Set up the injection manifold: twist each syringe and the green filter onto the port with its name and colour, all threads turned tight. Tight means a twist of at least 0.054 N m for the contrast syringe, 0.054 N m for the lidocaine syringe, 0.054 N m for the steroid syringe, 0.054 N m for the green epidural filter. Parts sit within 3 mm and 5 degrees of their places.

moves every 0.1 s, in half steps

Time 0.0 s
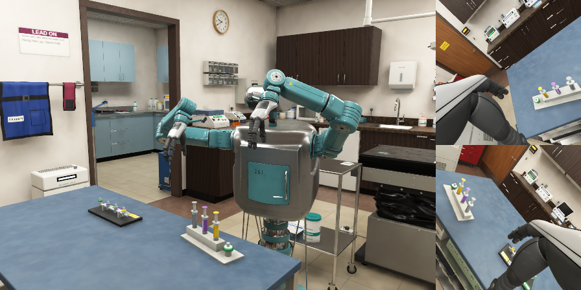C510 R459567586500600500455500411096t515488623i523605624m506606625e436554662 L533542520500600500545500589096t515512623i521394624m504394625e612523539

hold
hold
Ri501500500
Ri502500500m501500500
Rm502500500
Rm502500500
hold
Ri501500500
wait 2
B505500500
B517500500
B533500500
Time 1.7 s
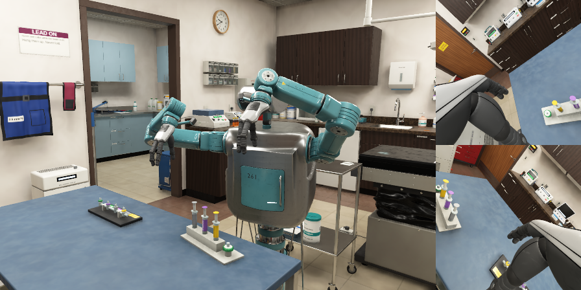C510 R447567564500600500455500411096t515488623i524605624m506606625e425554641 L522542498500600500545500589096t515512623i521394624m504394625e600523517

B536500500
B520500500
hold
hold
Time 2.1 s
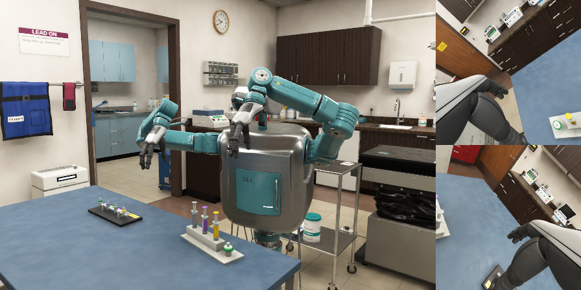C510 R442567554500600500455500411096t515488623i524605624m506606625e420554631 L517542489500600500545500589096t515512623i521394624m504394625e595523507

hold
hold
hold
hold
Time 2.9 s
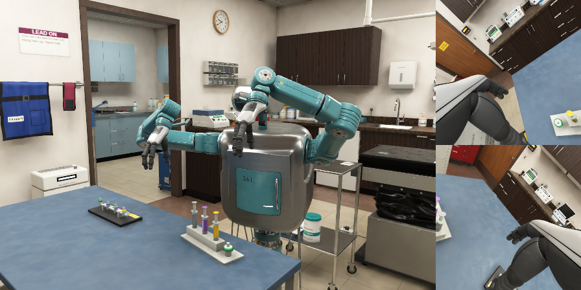C510 R446567552500600500453500412093t515492624i524598626m506602625e421553626 L521542488500600500544500590096t515512623i521394624m504394625e599524507

R573510422500512500500t500513500i500489500m500488500 L578500460500490500500
R586512410500514500500t500512500i500489500m500488500e529464374 L588500453500488500500
R590512404500514500500t500512500i500489500m500488500e544442382 L592500452500486500500
R590512402498514501500t500513500i500489500m500488500e558440387 L595500453500486500500
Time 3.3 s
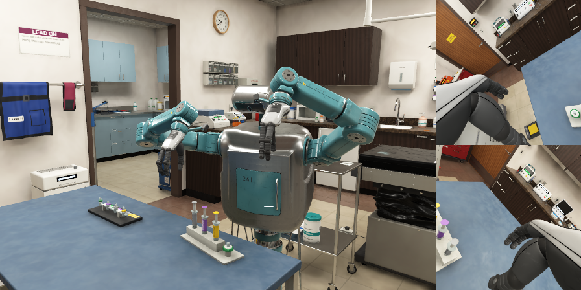C510 R463570534500600501445501417063t515507624i524583626m506586625e426546602 L538542479500600500536500593096t515512623i521394624m504394625e612527506

R590514402498514501500t500510500i500495500m500493500e569448390 L595498453500488500500
R590514402498514501500t500504500i500496500m500495500e578468391 L594500451500488500500
R590514402500514500500t500503500m500496500e588482395 L595500449500486500500
R592514402499516498500t500501500i500497500m500498500e598494400 L594500451499486498500
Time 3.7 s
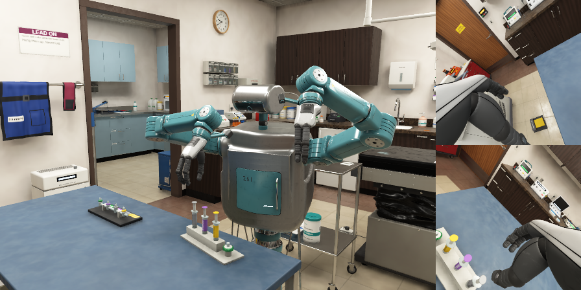C510 R482572513499600501436500423047t515516624i524577626m506578625e443539578 L558542468499600500527500596096t515512623i521394624m504394625e626531507

R592514404498514499500t500510499i499494499m500495499e606486414 L594500451501486498500
R589518405498514499500t500501500i500499500m500499500e612482429 L594500451500486500500
R584522410498514501500i500502500e615496439 L595500453500488500500
R568532428498510501500e600512449 L591500454500488500500
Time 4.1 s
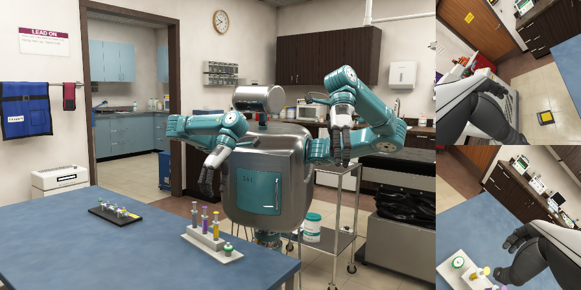C510 R501576493500600501428500431041t515519624i524574625m506575625e467536562 L578542458499600500518500598096t515512623i521394624m504394625e636535510

R549548446499506498500 L583502456499488498500
R524552468499504498500 L563500467499490498500
R511550486 L543498477500494500500
R503530497 L522498489
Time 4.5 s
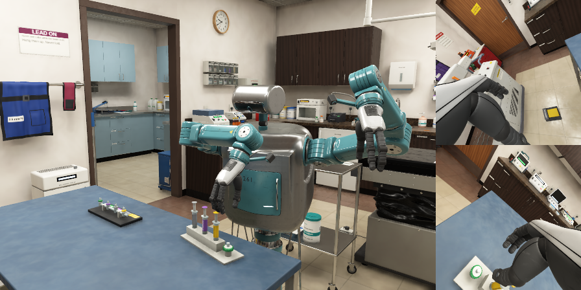C510 R508586486500600501426500433043t515518624i524576625m506576625e477542557 L593542451500600501511500599096t515512623i521394624m504394625e641537512

L508500498
hold
hold
R500518500
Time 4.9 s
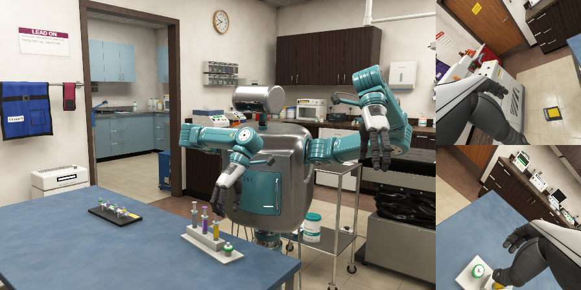C510 R508587486500600500426500433044t515518624i524576625m506576625e477543557 L594542451500600500511500599096t515512623i521394624m504394625e641537512

R502538499
R502558499
R502568499
R500572500
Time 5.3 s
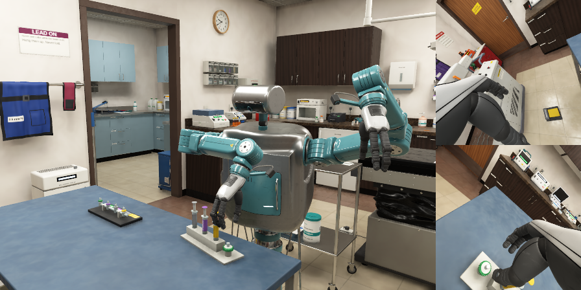C510 R508598486500600500426500433044t515518624i524576625m506576625e476549556 L594542451500600500511500599096t515512623i521394624m504394625e641537512

R500572500e491552498
R501564502
R501554502
R500540500e498536501
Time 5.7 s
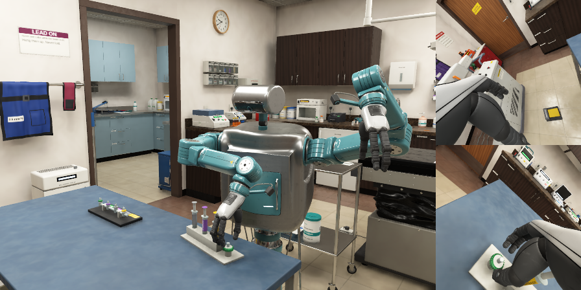C510 R508612486500600501426500433044t515518624i524576625m506576625e475558555 L594542451500600500511500599096t515512623i521394624m504394625e641537512

R500530500e498536501
R500518500
hold
hold
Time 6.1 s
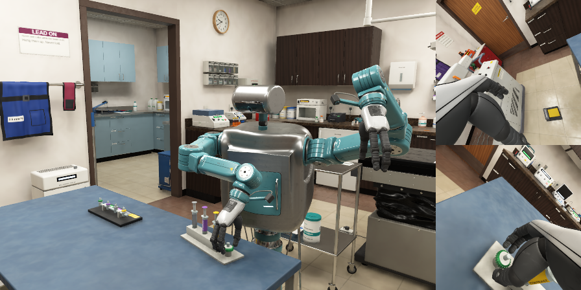C510 R508616486500600500426500433044t515518624i524576625m506576625e475563555 L594542451500600500511500599096t515512623i521394624m504394625e641537512

hold
Rt500505500i500495500m500495500
hold
Rt500505500i500495500m500495500
Rt500504500i500495500m500495500
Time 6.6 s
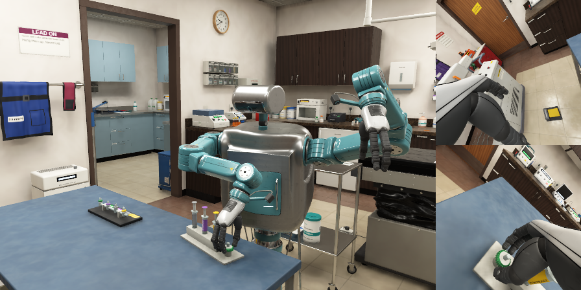C510 R508616486500600500426500433035t515522624i524572625m506571625e475563555 L594542451500600500511500599096t515512623i521394624m504394625e641537512

Rt500504500i500495500m500495500
Rt500504500i500495500m500495500
Rt500504500i500494500m500495500
Rt500499500i500497500m501500500
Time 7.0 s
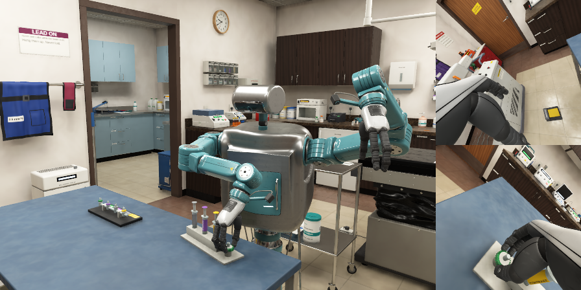C510 R508616486500600500426500433027t515525625i524567626m506567626e475563555 L594542451500600500511500599096t515512623i521394624m504394625e641537512

Rt500504499i500498499m500498499
R500500500t500509498i499497499m500497498
Rt501513497i499496499m500495498
hold
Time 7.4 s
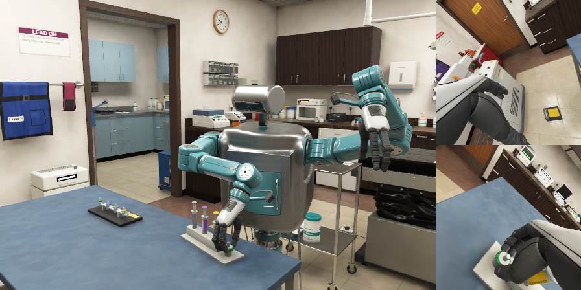C510 R508616486500600500426500433026t515526624i524566626m506566625e475563555 L594542451500600500511500599096t515512623i521394624m504394625e641537512

R500490500t501512497i499494498m500494498
R500470500
R500444500
R500420500
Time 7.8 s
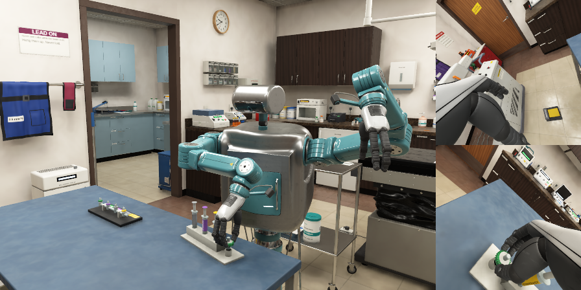C510 R508610486500600500426500433025t515526624i524566625m506566625e475560555 L594542451500600500511500599096t515512623i521394624m504394625e641537512

R500404500
R500400500e506440505
R497400503e503426512
R490402507500496500500e496426516
